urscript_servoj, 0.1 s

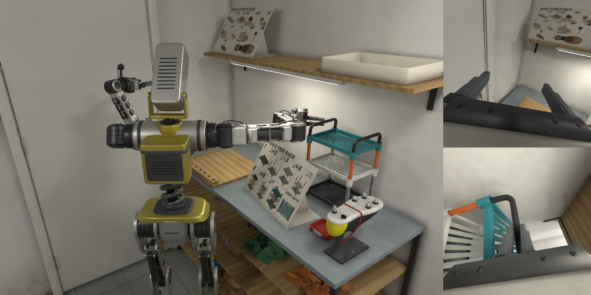R joints 79 81 -86 92 3 -109 11, 368 -684 382, -15 -99 -5, -6 -4 100, 14. L joints 63 -2 20 124 31 -109 -18, 491 220 575, 90 -43 -7, -43 -90 -7, 110. Torso joints 483. Base. Camera -1224 -275 914, 92 5 -38, 4 -100 -3
servoj([1.3785, 1.4154, -1.4966, 1.6047, 0.0552, -1.9050, 0.1957]) # right
rq_move(223) # right
servoj([1.0969, -0.0421, 0.3558, 2.1706, 0.5439, -1.9001, -0.3077]) # left
rq_move(0) # left
set_torso([0.483])
set_base([0.000, 0.000, 0.0000])

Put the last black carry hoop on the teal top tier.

servoj([1.3747, 1.4143, -1.4973, 1.6033, 0.0567, -1.9050, 0.2005]) # right
rq_move(255) # right
set_base([0.000, 0.000, 0.0004])
